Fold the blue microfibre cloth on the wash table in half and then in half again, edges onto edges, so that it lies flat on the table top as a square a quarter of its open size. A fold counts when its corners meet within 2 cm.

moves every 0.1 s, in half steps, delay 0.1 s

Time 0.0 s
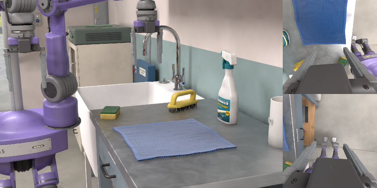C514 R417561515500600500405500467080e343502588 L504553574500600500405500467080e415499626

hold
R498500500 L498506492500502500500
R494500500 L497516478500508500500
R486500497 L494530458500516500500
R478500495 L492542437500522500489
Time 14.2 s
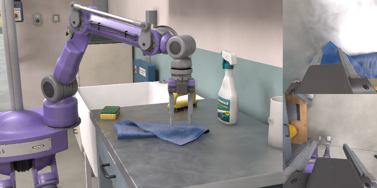C514 R384561509500600500406500467080e332499599 L529597536500600500400500501044e450516600

L453500543500478500500
L436502558500472500500
L428502568500468500500
L426502570500466500500
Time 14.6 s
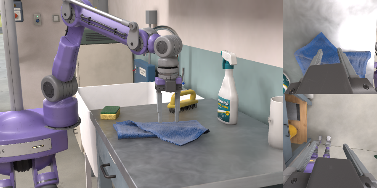C514 R384561509500600500406500467080e332499599 L518597546500600500401500484044e441509607

L426502570502464500500
L426504570502464502500
L426504570500466502500
L426502570500466500500
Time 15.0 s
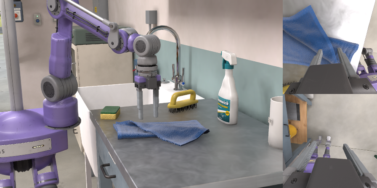C514 R384561509500600500406500467080e332499599 L502598561500600500409500458044e426501618

L424502570502466500500
L426502570502466502500
L428502568500466502500
R500500500 L434502564500468500493
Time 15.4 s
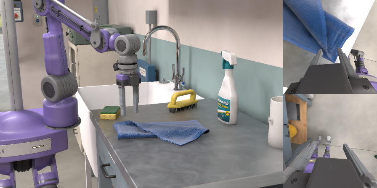C514 R384561509500600500406500467080e332499599 L488598575500600500421500439044e410499631

L447502549500476500500
L464502532502484500500
L483502515502492502500
hold
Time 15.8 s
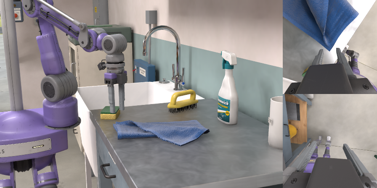C514 R384561510500600500406500467080e332499599 L476599586501600500434500425037e396500641

hold
L500500500500500500500
hold
hold
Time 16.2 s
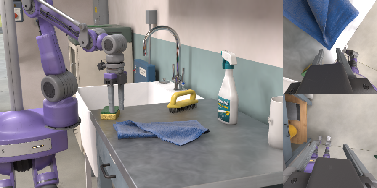C514 R384561509500600500406500467080e332499599 L475599586500600500435500424037e396500641

hold
L500512500500504500500
L500524498500506500500
L502534496500508500500
L502540496500510500500
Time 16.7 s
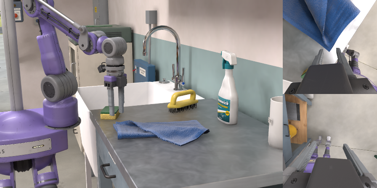C514 R384561509500600500406500467080e332499599 L476602586500600500432500426037e397500640

L502538498
L500532500
L500526500
L500522500500500500487
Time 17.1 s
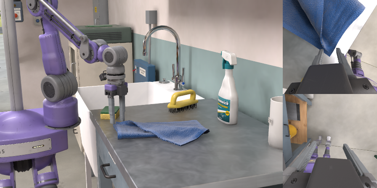C514 R384561509500600500406500467080e332499599 L476610585500600500430500429037e402499637

L502514498
L502506498500500500475
L502500498
L502500498500500500463
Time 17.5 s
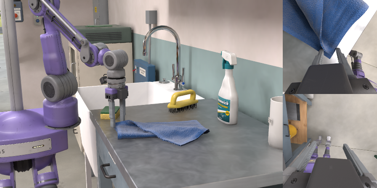C514 R384561509500600500406500467080e332499599 L476613585500600500430500429037e404499635

L502500496
L502500496
hold
hold
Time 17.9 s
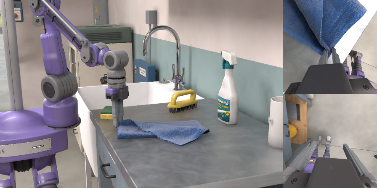C514 R384561509500600500406500467080e332499599 L477613584500600500430500429005e405499635

hold
hold
L502494500
L504486498
L504480496
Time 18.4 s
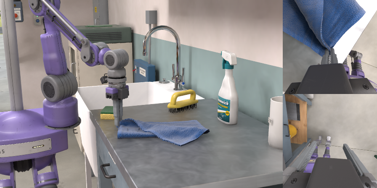C514 R384561509500600500406500467080e332499599 L477612584500600500430500429003e405499635

L502478496
L502484498
hold
hold
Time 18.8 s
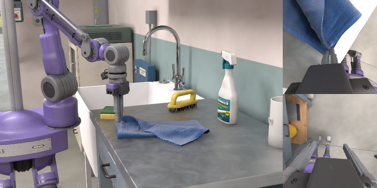C514 R384561509500600500406500467080e332499599 L478608584500600500430500429003e403499636

hold
L498488504500498500500
L495474510500494500500
L493464518500490500500
L491464523500490500500
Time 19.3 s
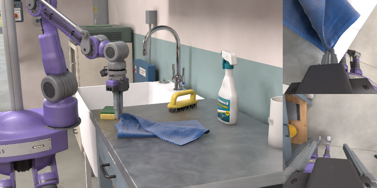C514 R384561509500600500406500467080e332499599 L477605585500600500431500428003e401500637

L489490523500494500500
L489522519
L493540514
L498544508
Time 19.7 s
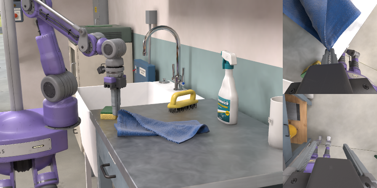C514 R384561509500600500406500467080e332499599 L475604590500600500434500425003e395501640

L498540506
L498532504500500500525
L498518502
hold
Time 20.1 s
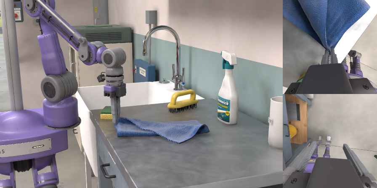C514 R384561509500600500406500467080e332499599 L474612591500600500434500425006e399500638

hold
hold
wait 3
L500482502
L500462500
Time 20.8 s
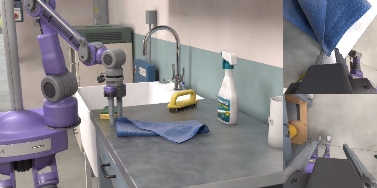C514 R384561509500600500406500467080e332499599 L474612591500600500434500425028e399500638

L506450492
L519450481500504500500
L538464460500518500500
L556482441500530500500
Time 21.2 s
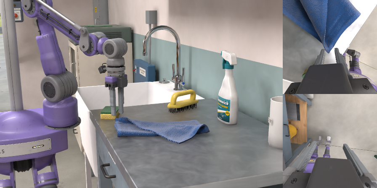C514 R384561510500600500406500467080e332499599 L477602588500600500432500426028e396500640

L568492428500536500500
L575494422500536500500
L577494420500536500500
L577494420500536498510
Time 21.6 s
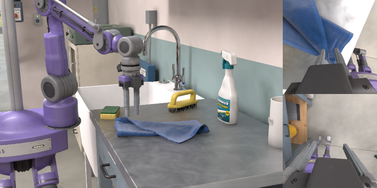C514 R384561509500600500406500467080e332499599 L492600573499600500415500447028e412499629

L577494420498536498500
L575494418498536500500
L575494418500536500500
L575494420500534500500
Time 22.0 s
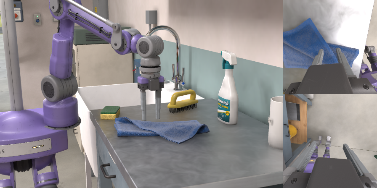C514 R384561509500600500406500467080e332499599 L508598555500600500404500471038e429502616

L575494422498534500500
L570496428498532498506
L555496443498526498500
L536496460498518500500
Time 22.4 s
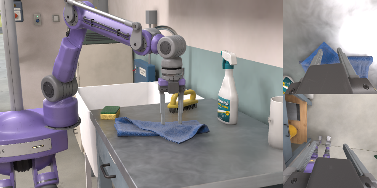C514 R384561509500600500406500467080e332499599 L524597539500600500400500496044e444511604

L517498481
L504500494500502498500
L500500500
hold
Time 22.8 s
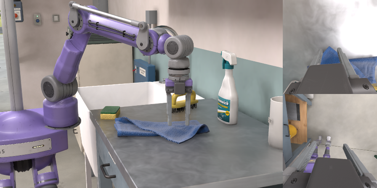C514 R384561509500600500406500467080e332499599 L527597536500600500400500502044e448515600

L500502502
L502516504
L504532508
L503546512
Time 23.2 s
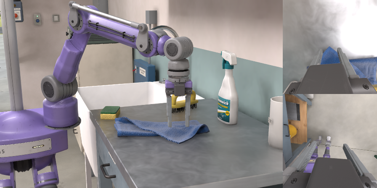C514 R384561509500600500406500467080e332499599 L528599536500600500400500501044e448515600

L503554514
L503548512
L502538508
L500532504
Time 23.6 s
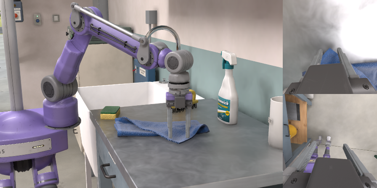C514 R384561509500600500406500467080e332499599 L528609539500600500400500501044e450516600

L500528500500500500486
L500518500
L502506502500500500471
L502500504
